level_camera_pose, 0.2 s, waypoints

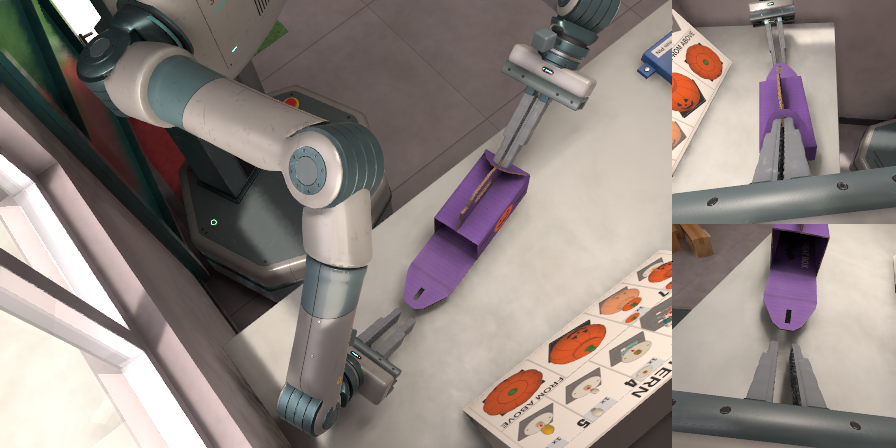R -65 1179 326, 47 64 61, 79 0 -61, 17. L 115 1061 554, -47 64 -60, -79 0 62, 3. Camera 1200, -13 91 39, 99 15 0
R484795331547564561579500439017 L529765389453564440421500562003

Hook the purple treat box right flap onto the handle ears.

R486795335547564560579500438017 L529766389453564440421500562004
